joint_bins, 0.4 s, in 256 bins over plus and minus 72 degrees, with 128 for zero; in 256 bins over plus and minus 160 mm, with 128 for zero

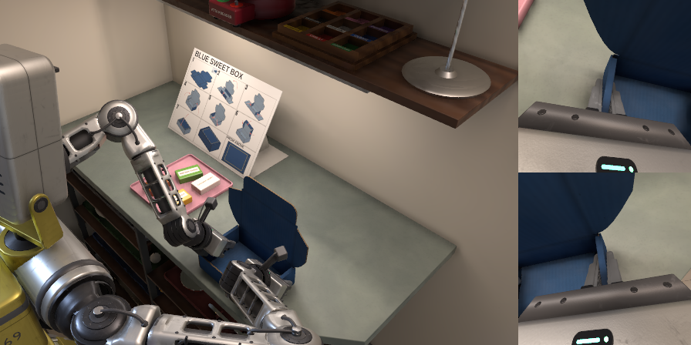R joints 90 55 -118 124 -157 62 -86, 480 -210 32, 72 1 -70, 1 -100 1, 10. L joints 106 -2 -132 104 -130 64 -52, 474 -11 22, 69 2 -72, 3 -100 0, 10. Torso joints 328. Base. Camera -79 -704 983, 54 56 -63, 72 -69 0

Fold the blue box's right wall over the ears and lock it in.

124 127 127 125 123 126 130 18 128 128 128 128 128 128 128 18 128 128 128 128
